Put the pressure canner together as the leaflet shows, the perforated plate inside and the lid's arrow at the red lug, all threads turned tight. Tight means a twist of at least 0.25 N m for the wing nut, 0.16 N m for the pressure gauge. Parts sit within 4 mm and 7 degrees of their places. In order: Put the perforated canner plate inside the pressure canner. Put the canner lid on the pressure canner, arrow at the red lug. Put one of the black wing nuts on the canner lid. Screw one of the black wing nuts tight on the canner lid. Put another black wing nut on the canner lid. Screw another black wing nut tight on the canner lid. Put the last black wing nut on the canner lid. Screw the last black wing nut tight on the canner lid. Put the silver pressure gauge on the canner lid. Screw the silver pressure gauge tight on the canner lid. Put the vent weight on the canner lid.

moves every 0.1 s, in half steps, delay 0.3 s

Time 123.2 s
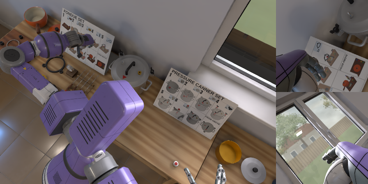C563 R569707275496507600596473506096t515488623i521606624m504606625r487607622e527784223 L429770455470592523426492433038t515480624i523427625m506427625r490460566e375697377

L421606495480478470500e470582489
L448606497483486480500
L466598497490490488500
L485576497493496495500
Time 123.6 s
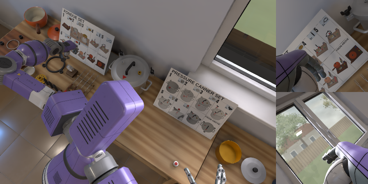C563 R569707275496507600596473506096t515488623i521606624m504606625r487607622e528784222 L409787452492599508440501420038t515480624i523427625m506427625r490460566e369707371

L493552498496498498500
L497526500
hold
hold
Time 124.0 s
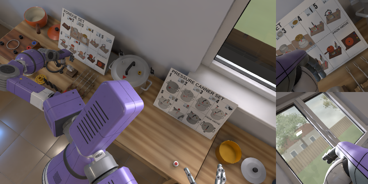C563 R569707275496507600596473506096t515488623i521606624m504606625r487607622e528783222 L403806451500600500445500416038t515480624i523427625m506427625r490460566e368719373

hold
hold
L502510499t500499500m500501500
L502522499502500499500t500496500i500501500
L500530500t500499500
